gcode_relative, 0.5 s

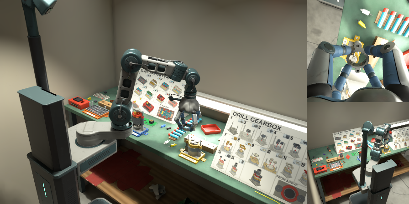R 378 -387 160, 0 1 -100, 88 -47 0, 51, tips 0 -35 157, 34 0 157, 0 35 157, -36 0 157. Base. Camera -611 -928 791, 72 56 -41, 62 -79 1

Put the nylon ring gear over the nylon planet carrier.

G91 G1 X-8.0 Y-44.9 Z-12.9 A0.2 B0.0 C-15.3 S35.7
M100 (middle) -1.0 -0.7 -0.8
